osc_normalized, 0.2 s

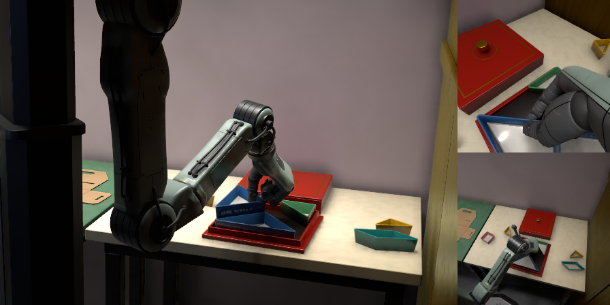R 474 196 61, -14 52 -85, 92 -25 -30, 0, tips 21 48 148, 23 65 150, 8 54 76, -13 51 67. Base. Camera -432 -1163 609, 50 83 -26, 86 -51 4

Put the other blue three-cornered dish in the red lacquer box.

[-0.004, -0.004, -0.080, 0.000, 0.000, 0.000, 1.00, 0.000, 0.000, 0.000, 0.000, 0.000, 0.000, 0.000, 0.000, 0.000, 0.000, 0.000, 0.000, 0.000, 0.000, 0.000]
